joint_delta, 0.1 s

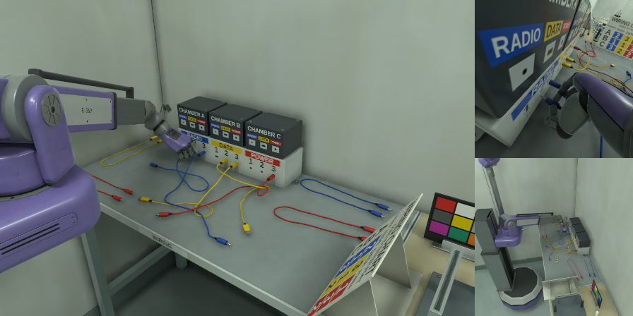R joints -39 69 220 -44 -75 139, 669 324 784, 37 8 -93, 21 -98 0, 0, tips 18 36 104, 19 58 104, 7 32 70, -8 29 64, -17 30 57. Torso joints 714. Base. Camera -95 -701 1423, 62 63 -46, 70 -71 -2

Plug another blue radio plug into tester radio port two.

R498499497500500501500t501507496i501492496m500500501r500500499l501500501 B500500500
